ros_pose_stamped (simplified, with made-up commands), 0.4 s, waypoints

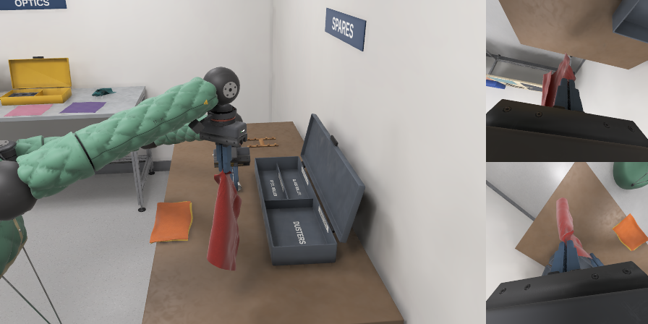R 920 -280 1227, 0 0 -100, -84 55 0, 3. L 944 -120 1081, 3 -70 -72, 100 3 1, 2. Base. Camera 928 -1254 1686, 4 91 -42, 100 -5 -2
right_pose: {position: {x: 0.9196, y: -0.2802, z: 1.2267}, orientation: {x: -0.475, y: 0.880, z: 0.000, w: 0.002}}
right_gripper: {position: 0.0027}
left_pose: {position: {x: 0.9436, y: -0.1195, z: 1.0815}, orientation: {x: 0.645, y: 0.666, z: -0.258, w: 0.272}}
left_gripper: {position: 0.0019}
base: {forward: 0.0000, left: 0.0000, turn_left: 0.000}

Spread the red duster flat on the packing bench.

right_pose: {position: {x: 0.9292, y: -0.2896, z: 1.2094}, orientation: {x: -0.596, y: 0.803, z: 0.001, w: 0.002}}
right_gripper: {position: 0.0052}
left_pose: {position: {x: 0.9484, y: -0.1065, z: 1.0933}, orientation: {x: 0.660, y: 0.678, z: -0.222, w: 0.234}}
left_gripper: {position: 0.0000}
